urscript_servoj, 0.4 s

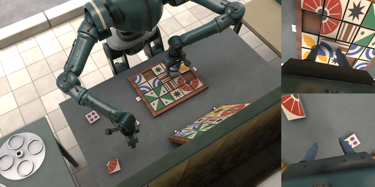R joints 70 52 -76 82 79 -86 -53, 514 -332 54, -1 1 -100, -99 15 1, 70. L joints 88 25 -107 126 -102 78 103, 298 55 61, 1 1 -100, 1 -100 -1, 55. Torso joints 420. Base. Camera 926 -475 1220, -44 23 -87, 51 86 -3
servoj([1.2166, 0.9071, -1.3319, 1.4247, 1.3812, -1.5016, -0.9247]) # right
rq_move(93) # right
servoj([1.5409, 0.4363, -1.8598, 2.1952, -1.7809, 1.3533, 1.7931]) # left
rq_move(127) # left
set_torso([0.420])
set_base([0.000, 0.000, 0.0000])

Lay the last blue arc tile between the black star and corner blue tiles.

servoj([1.2612, 0.8482, -1.3380, 1.0250, 1.4014, -1.4701, -1.2204]) # right
servoj([1.4834, 0.1354, -1.8207, 2.1132, -1.7879, 1.4015, 2.0141]) # left
rq_move(150) # left
